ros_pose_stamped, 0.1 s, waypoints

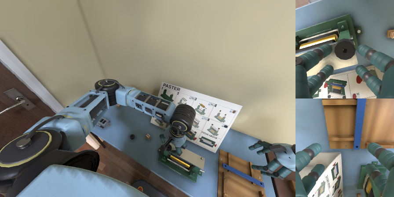R 456 -325 141, 0 24 -97, -100 0 0, 66, tips 19 -41 131, 19 41 131, -19 41 131, -19 -41 131. L 336 27 146, 0 0 -100, 30 95 0, 36, tips 18 26 131, 19 -26 131, -19 -26 131, -19 26 131. Base. Camera 125 37 636, 62 34 -71, 48 -88 0
right_pose: {position: {x: 0.4558, y: -0.3253, z: 0.1413}, orientation: {x: -0.700, y: 0.703, z: 0.085, w: 0.088}}
right_gripper: {position: 0.0661}
right_thumb: {thumb_x: 0.0187, thumb_y: -0.0412, thumb_z: 0.1307}
right_index: {index_x: 0.0186, index_y: 0.0410, index_z: 0.1310}
right_middle: {middle_x: -0.0186, middle_y: 0.0413, middle_z: 0.1311}
right_ring: {ring_x: -0.0186, ring_y: -0.0412, ring_z: 0.1310}
left_pose: {position: {x: 0.3364, y: 0.0267, z: 0.1464}, orientation: {x: -0.152, y: -0.988, z: -0.002, w: 0.001}}
left_gripper: {position: 0.0362}
left_thumb: {thumb_x: 0.0184, thumb_y: 0.0263, thumb_z: 0.1311}
left_index: {index_x: 0.0186, index_y: -0.0262, index_z: 0.1312}
left_middle: {middle_x: -0.0186, middle_y: -0.0260, middle_z: 0.1310}
left_ring: {ring_x: -0.0186, ring_y: 0.0259, ring_z: 0.1309}
base: {forward: 0.0000, left: 0.0000, turn_left: 0.000}

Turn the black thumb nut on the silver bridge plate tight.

right_pose: {position: {x: 0.4560, y: -0.3248, z: 0.1413}, orientation: {x: -0.698, y: 0.706, z: 0.087, w: 0.087}}
right_gripper: {position: 0.0665}
right_thumb: {thumb_x: 0.0187, thumb_y: -0.0409, thumb_z: 0.1306}
right_index: {index_x: 0.0186, index_y: 0.0409, index_z: 0.1311}
right_middle: {middle_x: -0.0186, middle_y: 0.0415, middle_z: 0.1312}
right_ring: {ring_x: -0.0186, ring_y: -0.0410, ring_z: 0.1310}
left_pose: {position: {x: 0.3369, y: 0.0269, z: 0.1465}, orientation: {x: -0.176, y: -0.984, z: -0.001, w: 0.000}}
left_gripper: {position: 0.0088}
left_thumb: {thumb_x: 0.0184, thumb_y: 0.0146, thumb_z: 0.1311}
left_index: {index_x: 0.0186, index_y: -0.0145, index_z: 0.1312}
left_middle: {middle_x: -0.0186, middle_y: -0.0153, middle_z: 0.1311}
left_ring: {ring_x: -0.0186, ring_y: 0.0152, ring_z: 0.1310}
base: {forward: -0.0004, left: 0.0000, turn_left: 0.000}
